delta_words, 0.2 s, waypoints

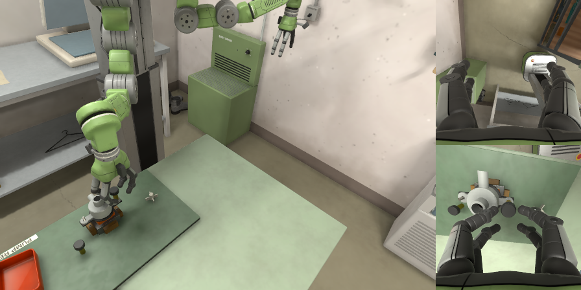R -240 622 486, 0 100 0, 56 0 83, 32, tips 19 -24 146, 18 24 147, -18 24 147, -18 -23 146. L 345 458 1258, 0 100 0, -52 0 -86, 126, tips 18 74 147, 18 -74 147, -18 -74 147, -18 74 147. Base. Camera 745, 5 65 75, 100 -8 0

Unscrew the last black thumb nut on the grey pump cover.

R left 5 down 1 near 5 cw 25 open 1t500500500i500500500m500500500r500500500 L right 0 B500500500
